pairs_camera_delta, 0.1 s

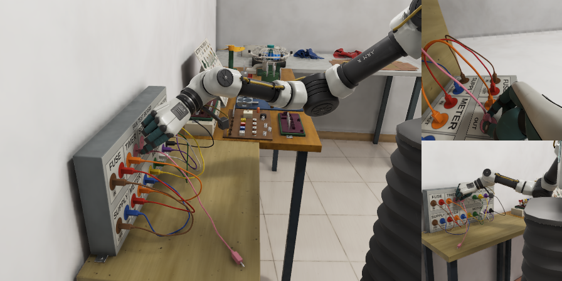R -156 19 817, -75 63 22, -8 25 -97, 0, tips 15 35 124, 16 56 126, 7 45 64, -10 43 57, -22 41 52. Base. Camera 532, 0 -91 -42

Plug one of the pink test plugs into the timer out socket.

position x=-9 y=-2 z=+4 rotation rx=+0.5 ry=-3.1 rz=-0.3 thumb thumb_x=+3 thumb_y=+28 thumb_z=-13 index index_x=+6 index_y=-28 index_z=-15 middle middle_x=+0 middle_y=+1 middle_z=-1 ring ring_x=+0 ring_y=+0 ring_z=+0 little little_x=+0 little_y=+1 little_z=-1 | base forward=+0 left=+0 turn_left=+0.0
